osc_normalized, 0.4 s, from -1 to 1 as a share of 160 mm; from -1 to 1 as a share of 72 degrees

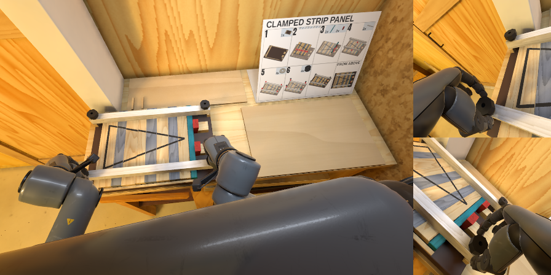R 319 -77 99, 1 0 -100, 100 6 1, 23, tips 15 20 123, 26 74 125, 6 44 67, -13 40 59. L 357 326 97, 2 -1 -100, -76 -65 -1, 19, tips 16 -23 123, 26 -73 125, 6 -44 67, -13 -41 59. Base. Head -12 63. Camera 111 -13 676, 44 -9 -89, -21 -98 0

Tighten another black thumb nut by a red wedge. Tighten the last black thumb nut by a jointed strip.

[0.012, -0.001, -0.001, 0.001, 0.001, 0.402, 0.70, 0.013, 0.034, 0.000, -0.003, -0.031, -0.003, 0.000, 0.000, 0.036, 0.000, 0.000, 0.032, -0.007, -0.016, 0.001, -0.005, 0.004, 0.509, 0.63, 0.009, -0.004, 0.000, -0.002, 0.010, 0.000, 0.000, 0.000, 0.050, 0.000, 0.000, 0.043, 0.000, 0.000, 0.000, 0.000, 0.000]
